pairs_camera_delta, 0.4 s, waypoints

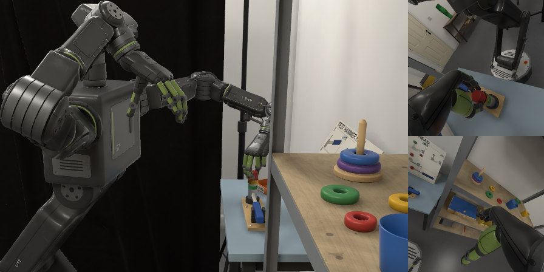R -104 -48 1021, -1 97 25, 97 7 -22, 96, tips 15 -12 123, 21 106 124, 4 106 125, -13 107 122, -28 104 102. L 168 126 1589, -1 97 25, 61 -19 76, 25, tips 16 -26 124, 24 -66 126, 6 -66 125, -10 -40 60, -21 -39 55. Base. Camera 636, 1 -97 -25

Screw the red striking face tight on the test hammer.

R: position x=-1 y=+0 z=+0 thumb thumb_x=+0 thumb_y=+0 thumb_z=+0 ring ring_x=+0 ring_y=+0 ring_z=+0 | L: position x=+0 y=+0 z=+1 rotation rx=-0.1 ry=+49.4 rz=+13.0 grip=-15 thumb thumb_x=+0 thumb_y=-12 thumb_z=-3 index index_x=-1 index_y=+7 index_z=-2 middle middle_x=+0 middle_y=+7 middle_z=-2 ring ring_x=+0 ring_y=-1 ring_z=-3 little little_x=+0 little_y=+0 little_z=-2 | base forward=+0 left=+0 turn_left=+0.0
